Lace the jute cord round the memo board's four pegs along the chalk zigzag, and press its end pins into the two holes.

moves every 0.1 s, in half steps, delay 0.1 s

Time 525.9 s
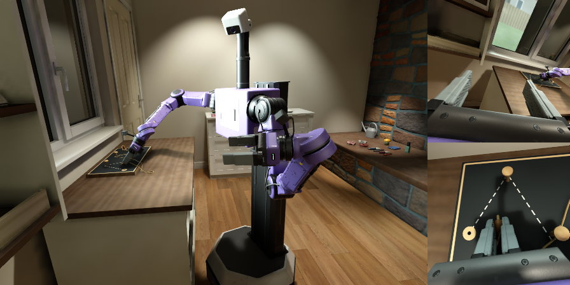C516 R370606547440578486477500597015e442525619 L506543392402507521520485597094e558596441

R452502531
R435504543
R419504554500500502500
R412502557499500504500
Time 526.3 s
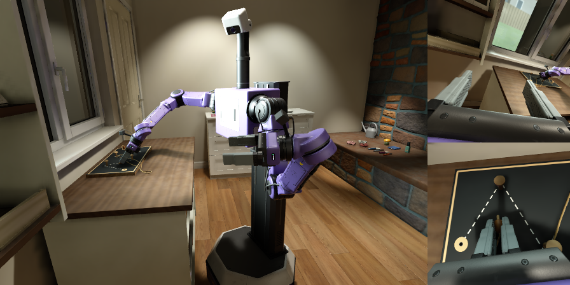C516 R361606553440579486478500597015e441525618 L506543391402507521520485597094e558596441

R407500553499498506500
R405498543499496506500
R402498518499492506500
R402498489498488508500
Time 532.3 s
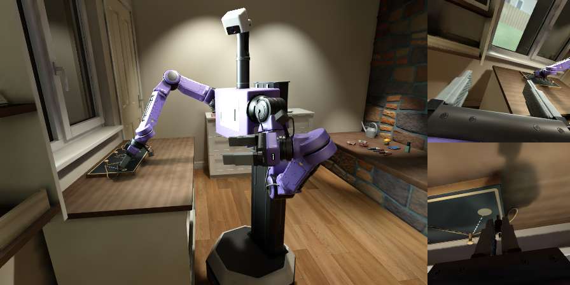C516 R375602529438578494511500401015e439497579 L506543392402507521520485597094e558596441

R499500524
hold
hold
hold
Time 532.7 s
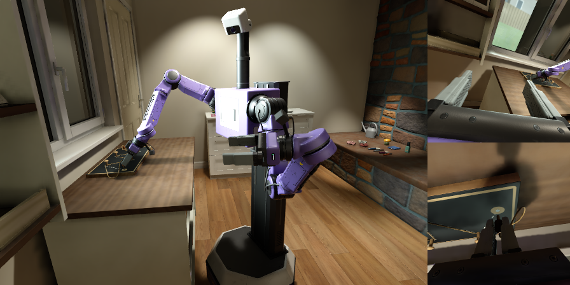C516 R375602532438578494510501401015e440496581 L506543391402507521520485597094e558596441

hold
R498506500
R498512500500498498500
R498516500
R500518500
R500518500
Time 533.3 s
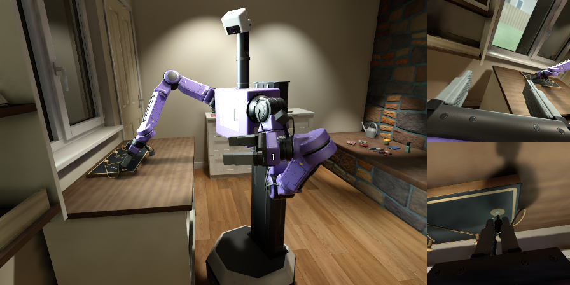C516 R375605532439579494511501401015e439498580 L506543391402507521520485597094e558596441

R500518500
R500518500
R500522500
R500522500
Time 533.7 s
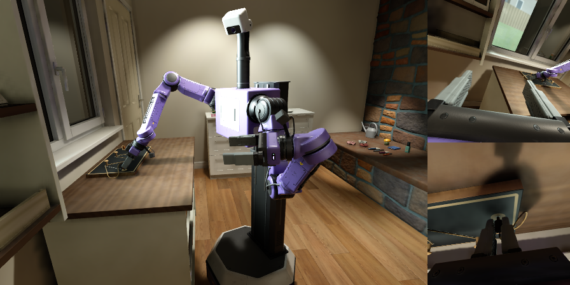C516 R375607531438578494511501401015e438500580 L507543391402507521520485597094e558596441

R500524502
hold
hold
hold
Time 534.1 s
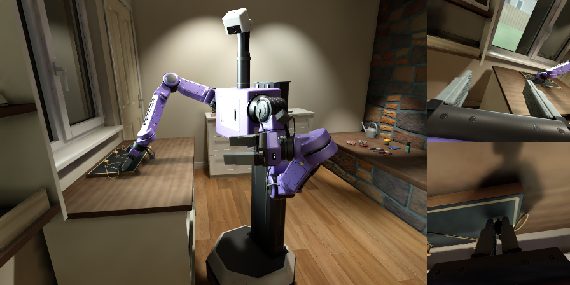C516 R375608531437578494511501401015e437500580 L507543392402507521520485597094e558596441

R500510502500500498510
R502500500500500500508
R514490503
R524474503
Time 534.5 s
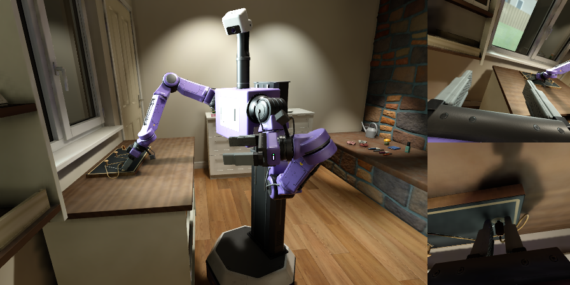C516 R375608532437577494511501401023e438500580 L506543391402507521520485597094e558596441

R538462504501500494500
R540460505503500488487
R524466503503502476500
R503476503503502466497
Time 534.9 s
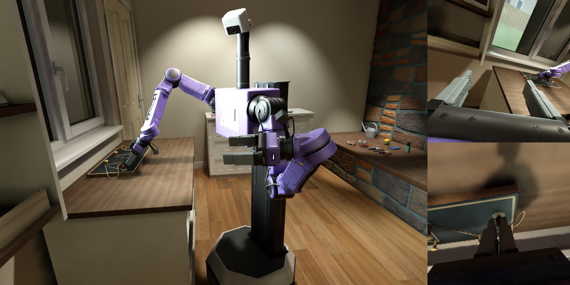C516 R382601532442581495511501401009e441493582 L506543392402507521520485597094e558596441

R486482499503502458500e496504518
R479486495504502456495
R474494496504502454500
R472500496504500456500
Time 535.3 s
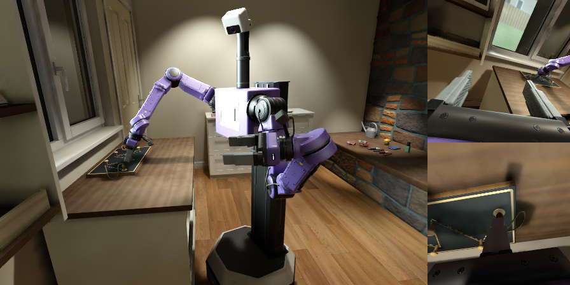C516 R378598532465594498509501400000e440496585 L506543392402507521520485597094e559596442

R472508496502498462500
R474516496501498469500
R484520497500500482500
R492520498
